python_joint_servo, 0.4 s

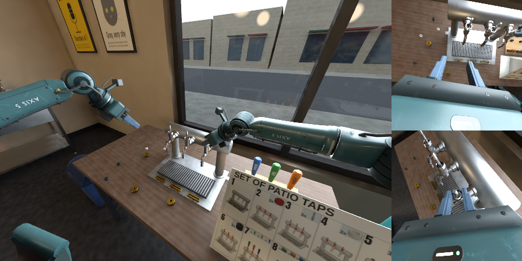R joints 95 13 -99 78 -93 39 14, 586 100 270, 39 58 -71, 82 -57 -1, 24. L joints 122 79 -107 101 -82 71 0, 501 395 365, 50 -19 -84, -38 -93 -2, 48. Torso joints 413. Base. Head 15 30. Camera 116 24 606, 83 23 -51, 26 -96 0
right.servo_j([1.660, 0.228, -1.735, 1.360, -1.616, 0.684, 0.238])
right.gripper.move(0.024)
left.servo_j([2.134, 1.375, -1.859, 1.768, -1.432, 1.240, 0.006])
left.gripper.move(0.048)
torso.move(0.413)
base.move(0.000, 0.000, 0.000)
head.move(0.267, 0.531)

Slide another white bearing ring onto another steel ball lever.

right.servo_j([1.665, 0.229, -1.732, 1.359, -1.610, 0.691, 0.235])
right.gripper.move(0.031)
